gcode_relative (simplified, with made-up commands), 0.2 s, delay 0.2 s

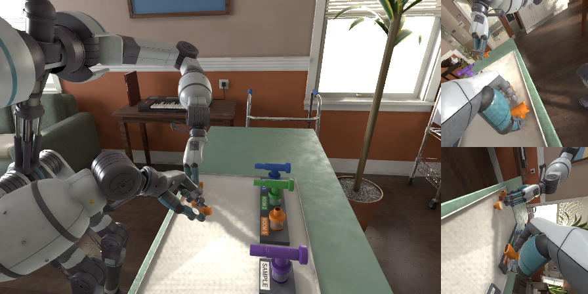R 561 -177 148, 71 0 -71, 0 100 0, 9, tips 21 37 153, 23 79 155, 9 55 79. L 470 96 54, 0 0 -100, -14 99 0, 42, tips 22 -27 153, 30 -89 154, 6 -89 154. Base. Camera 702 -713 592, -14 89 -43, 99 14 -3

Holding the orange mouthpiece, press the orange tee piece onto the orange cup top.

T1 G91 G1 X0.0 Y0.0 Z0.0 A0.0 B0.0 C0.0 S0.0
T1 M100 (thumb) 1.8 1.5 0.0
T1 M100 (middle) 0.0 1.0 -0.9
T2 G91 G1 X0.4 Y-0.5 Z-2.6 A0.0 B0.0 C0.0 S42.1
